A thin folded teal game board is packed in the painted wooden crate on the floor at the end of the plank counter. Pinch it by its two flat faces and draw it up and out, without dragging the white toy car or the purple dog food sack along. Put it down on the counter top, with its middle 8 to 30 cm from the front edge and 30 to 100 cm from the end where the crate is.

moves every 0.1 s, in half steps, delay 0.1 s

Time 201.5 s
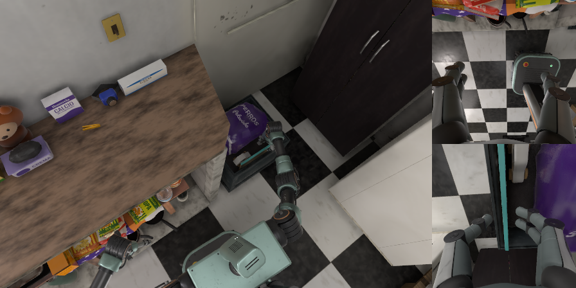C566 R597912432500600500443500582040t500471646i512528647m488528647e604841354 L431839276500600500586500551126t500575645i512426647m488426647e410777199

R500534500e498538502 L500536498e500536500
R500526500e502538502 L500526498e504522499
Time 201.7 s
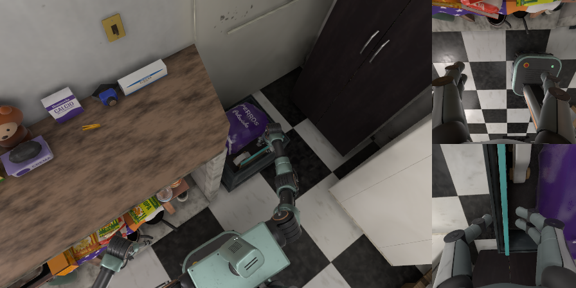C566 R597917432500600500443500582040t500471646i512528647m488528647e604845354 L431844276500600500586500551126t500575645i512426647m488426647e410781199

Re504526501 L500512498e506508499
hold
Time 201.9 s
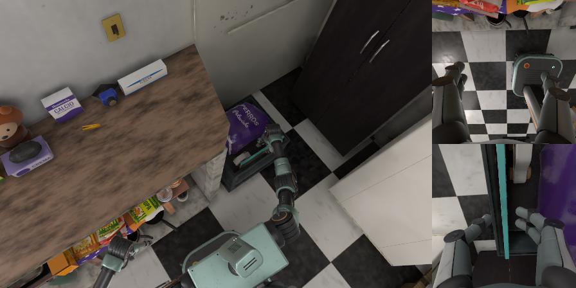C566 R597918432500600500443500582040t500471646i512528647m488528647e604849353 L431845276500600500586500551126t500575645i512426647m488426647e410782199

hold
hold
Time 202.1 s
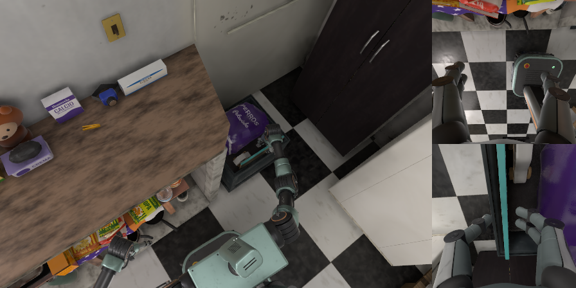C566 R597917432500600500443500582040t500471646i512528647m488528647e605848353 L431845276500600500586500551126t500575645i512426647m488426647e410781199

R500500498 L502500498
R500504498t500501500
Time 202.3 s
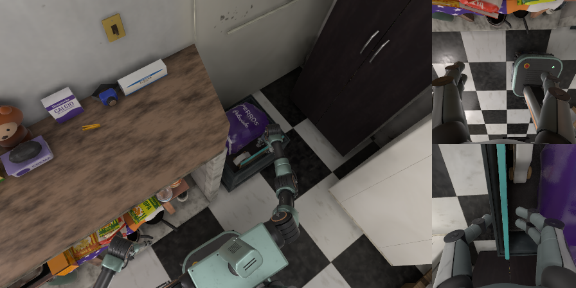C566 R597917432500600500443500582040t500471646i512528647m488528647e605848353 L431845276500600500586500551126t500575645i512426647m488426647e410781199

R498518500t500505499i500496499m500496499
R496532501t500504500i500496500m500496500
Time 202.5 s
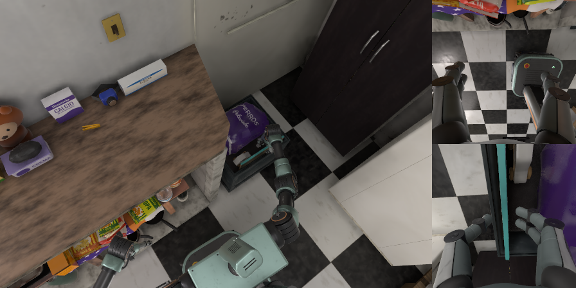C566 R597920432500600500443500582036t500473645i512526646m488526646e604849354 L431845276500600500586500551126t500575645i512426647m488426647e411780199

R496542501t500505499i500496499m500496499
R498542500t500512497i500491498m500491498
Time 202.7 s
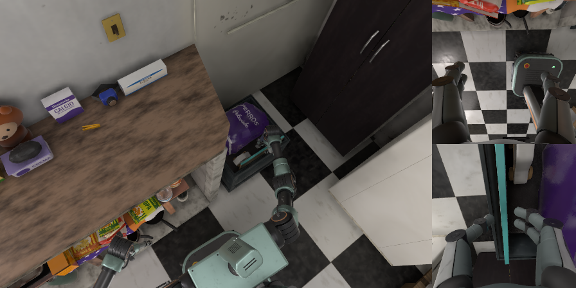C566 R596923432500600500443500582032t500475645i512524646m488524646e601848354 L431845276500600500586500551126t500575645i512426647m488426647e411780199

R500536500t500504500i500496500m500496500
R500530498t500502501i500497501
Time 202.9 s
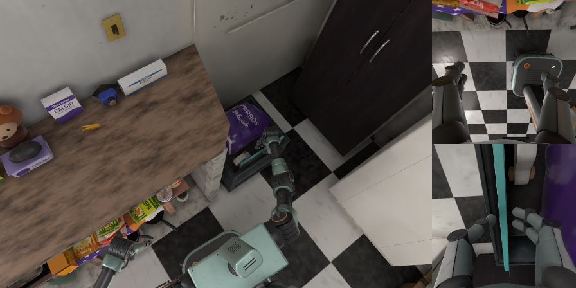C566 R596927432500600500443500582021t500482644i512520645m488520645e599848356 L431845276500600500586500551126t500575645i512426647m488426647e411780199

R500522498t500501502i500498502m500498502
R500512498t500503501i500497501m500497501
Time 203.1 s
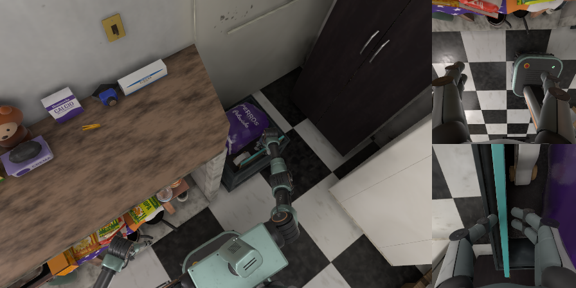C566 R596930432500600500443500582022t500481645i512520646m488520646e598847356 L431845276500600500586500551126t500575645i512426647m488426647e411780199

R500504500500500500500t500504500i500495500m500496500
Rt500505500i500494500m500494500
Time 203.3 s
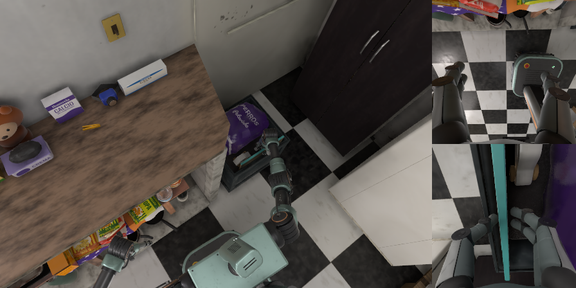C566 R596931432500600500443500582017t500483645i512517647m488518647e597847357 L431845276500600500586500551126t500575645i512426647m488426647e411780199

Rt500505500i500495500
Rt500505500i500495500m500495500
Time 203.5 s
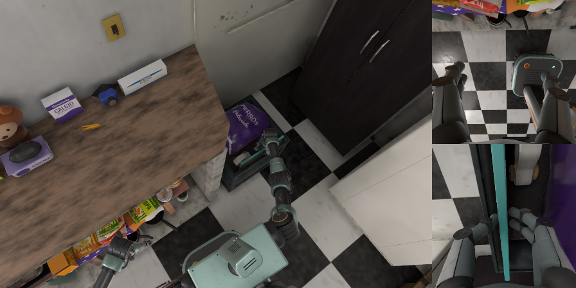C566 R596931432500600500443500582010t500486646i512514647m488514647e597847357 L431845276500600500586500551126t500575645i512426647m488426647e411780199

Rt500505500i500494500m500495500
Rt500502499i500498499m500498499
Rt500512494i500491496m500491496
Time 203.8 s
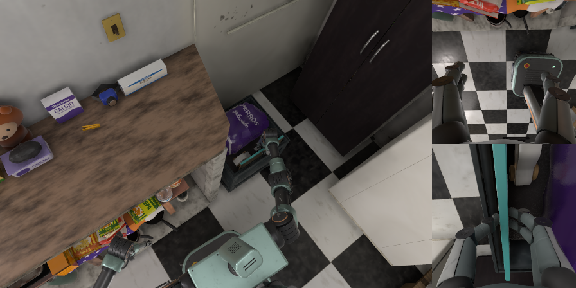C566 R596931432500600500443500582009t500487646i512513648m488513647e597847357 L431845276500600500586500551126t500575645i512426647m488426647e411780199

Rt500521488i500484492m500484492
Rt500526485i500480490m500480490
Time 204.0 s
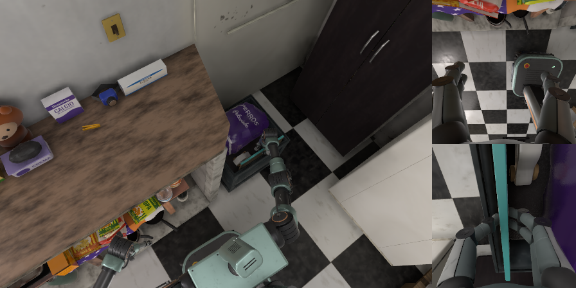C566 R596931432500600500443500582006t500489645i512512646m488512646e597847357 L431845276500600500586500551126t500575645i512426647m488426647e411780199

Rm500481491
hold
Rt500524487
R502494498
hold
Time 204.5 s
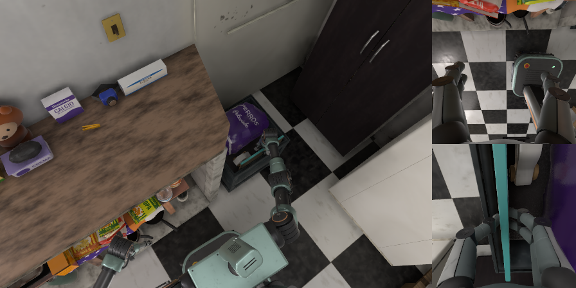C566 R596931432500600500443500582006t500489645i512512646m488512646e597847357 L431845276500600500586500551126t500575645i512426647m488426647e411780199

hold
hold
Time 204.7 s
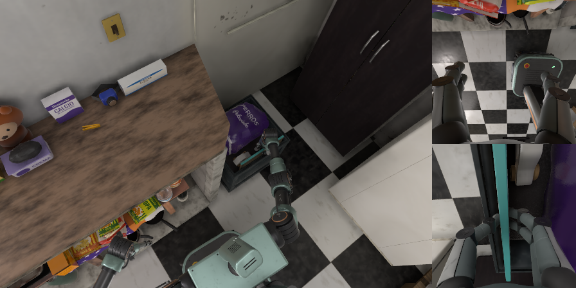C566 R596931432500600500443500582006t500489645i512512646m488512646e597847357 L431845276500600500586500551126t500575645i512426647m488426647e411780199

R500492500 L499498496
R500486500e498492502 L499492496e498508498
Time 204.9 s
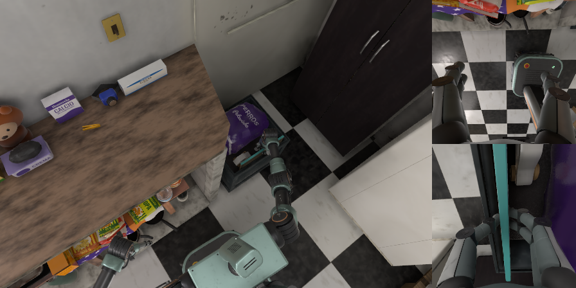C566 R596931432500600500443500582006t500489645i512512646m488512646e597847357 L431845276500600500586500551126t500575645i512426647m488426647e411780199

R500478498e498480502 L499482496e498492500
R500466498e498468502 L500470498e500470500
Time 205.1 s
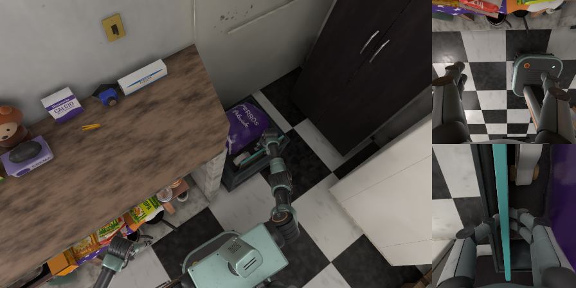C566 R596930432500600500443500582006t500489645i512512646m488512646e598846357 L431844276500600500586500551126t500575645i512426647m488426647e410780199

R500454498e500460500 L500460498e500458500
R500444498e502456500 L502450498e502444500
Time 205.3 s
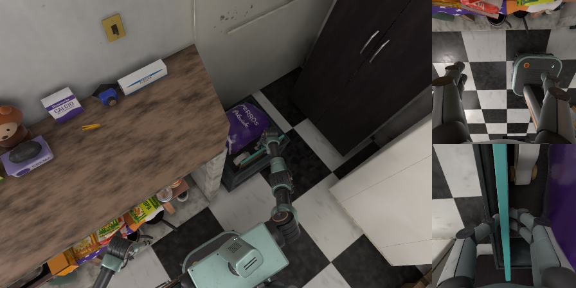C566 R596925432500600500443500582006t500489645i512512646m488512646e598842356 L431839276500600500586500551126t500575645i512426647m488426647e410776199

R502436500e506454497 L501440496e506428499
R502444498e504454499 L499446496e504438499
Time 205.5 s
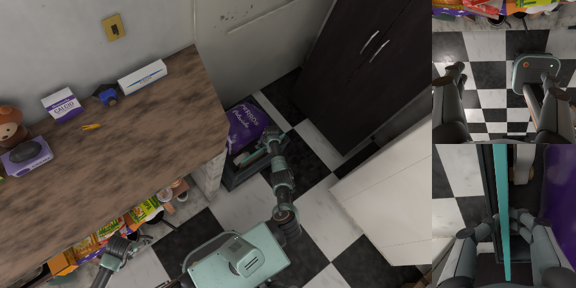C566 R596919432500600500443500582006t500489645i512512646m488512646e598837356 L431833276500600500586500551126t500575645i512426647m488426647e411769199

R502448498e500454500 L500450498e502446500
R500450498e498452502 L500454498e500454500
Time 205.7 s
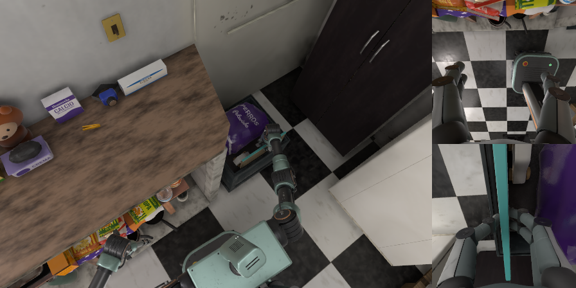C566 R596915432500600500443500582006t500489645i512512646m488512646e599833356 L431830276500600500586500551126t500575645i512426647m488426647e411764199

R500448500e498452502 L499452496e500452500
R500450498e498454502 L501454496e500454500
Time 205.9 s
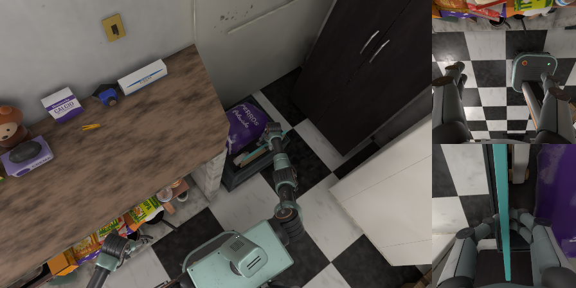C566 R596909432500600500443500582006t500489645i512512646m488512646e599828356 L431823276500600500586500551126t500575645i512426647m488426647e411759199

R500450498e498454502 L500454498e500452500
R500450498e498452502 L500454498e500452500
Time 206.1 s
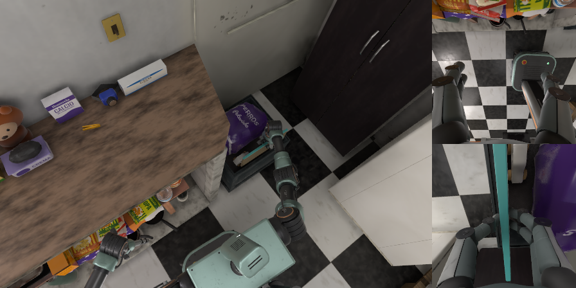C566 R596905432500600500443500582006t500489645i512512646m488512646e599823356 L431820276500600500586500551126t500575645i512426647m488426647e411754199

R500452498e496452503 L499454496e500456500
R500452498e498452502 L501454496e500454500
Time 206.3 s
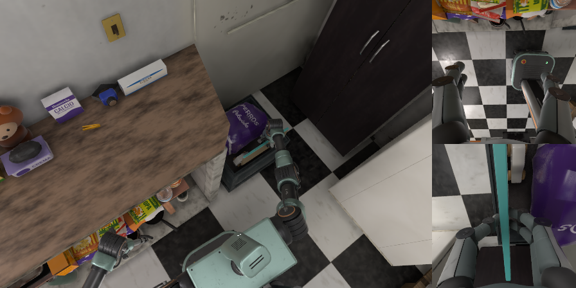C566 R596901432500600500443500582006t500489645i512512646m488512646e599818356 L431815276500600500586500551126t500575645i512426647m488426647e411749199

R502450498e498452502 L502452498e500452500
R502446498e498450502 L500450498e500450500
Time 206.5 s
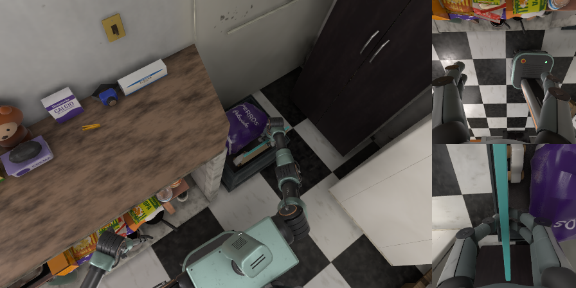C566 R596896432500600500443500582006t500489645i512512646m488512646e599814356 L431811276500600500586500551126t500575645i512426647m488426647e411744199

R502448498e498452502 L499452496e500452500
R500450500e498452502 L499454496e500454500
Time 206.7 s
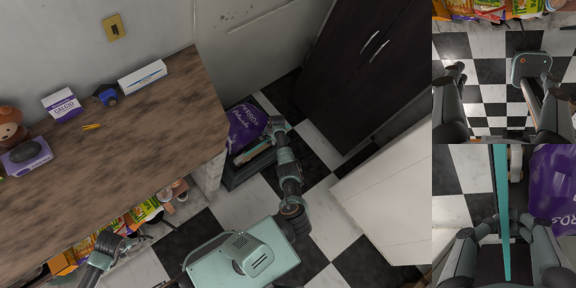C566 R596891432500600500443500582006t500489645i512512646m488512646e599809356 L431805276500600500586500551126t500575645i512426647m488426647e411740199

R500456498e495452505 L501460496e498464500
R500464498e489450508 L501468496e494480501
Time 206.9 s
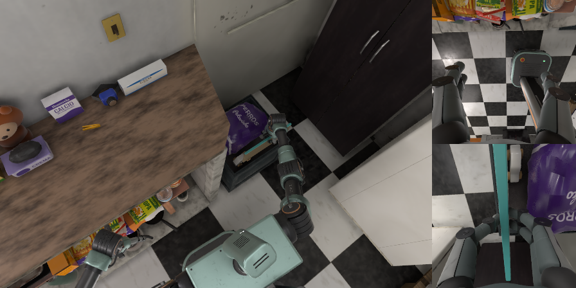C566 R596887432500600500443500582006t500489645i512512646m488512646e598804356 L431801276500600500586500551126t500575645i512426647m488426647e411736199

R500476498e491466508 L499480496
Re495488505
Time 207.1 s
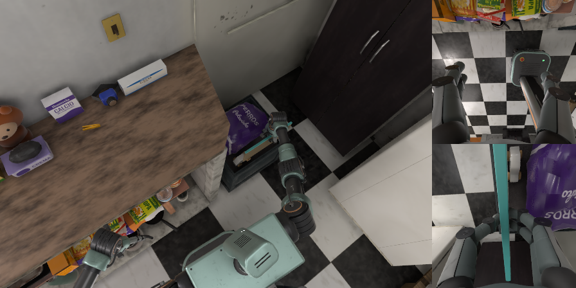C566 R596884432500600500443500582006t500489645i512512646m488512646e597800357 L431798276500600500586500551126t500575645i512426647m488426647e410735199

hold
hold
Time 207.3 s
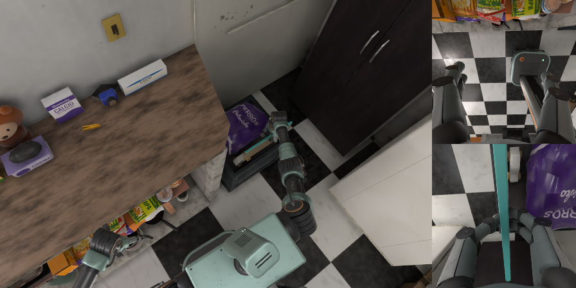C566 R596883432500600500443500582006t500489645i512512646m488512646e597800357 L431798276500600500586500551126t500575645i512426647m488426647e410736199

hold
hold
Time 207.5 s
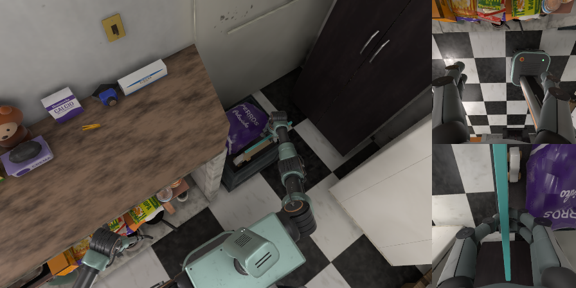C566 R596883432500600500443500582006t500489645i512512646m488512646e598800357 L431798276500600500586500551126t500575645i512426647m488426647e410736199

R495468497501496504500
R489440494501490508500
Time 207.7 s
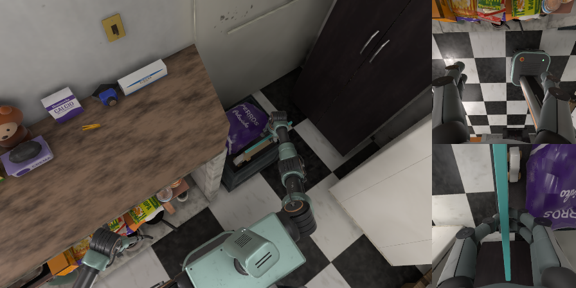C566 R596883432500600500443500582006t500489645i512512646m488512646e599800356 L431798276500600500586500551126t500575645i512426647m488426647e410736199

R482408493502486512500 L501498496
R478396490501484516500
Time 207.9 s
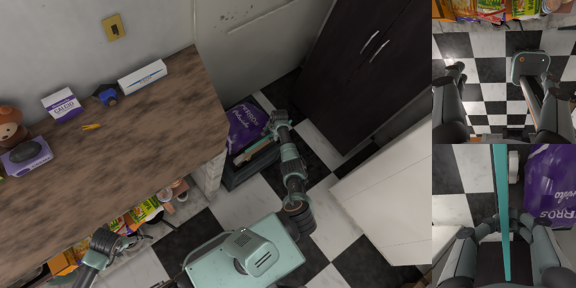C566 R594873432495600501439497579006t500489645i512512646m488512646e604802353 L431798276500600500586500551126t500575645i512426647m488426647e410735199

R478384490503482518500
R480384489503482518500
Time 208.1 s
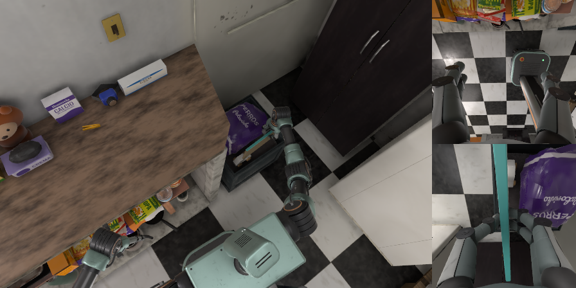C566 R592865431491600501435493576006t500489645i512512646m488512646e610801351 L431798276500600500586500551126t500575645i512426647m488426647e410735199

R480382491503482518500
R481382493503482518500
